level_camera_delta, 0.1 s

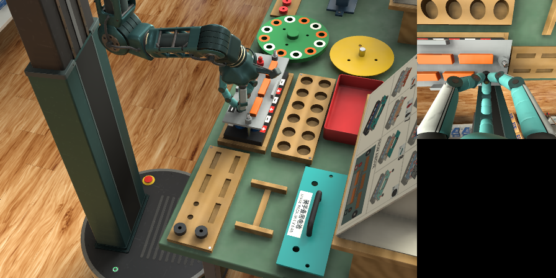R 4 1005 1034, -2 100 -2, -76 -3 -65, 6, tips 0 -12 152, 10 6 152, -10 6 152. Base. Camera 1114, -6 74 67, 100 8 0

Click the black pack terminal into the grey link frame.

R500505500500500500494t500515492i479490486m521488486 B500500500
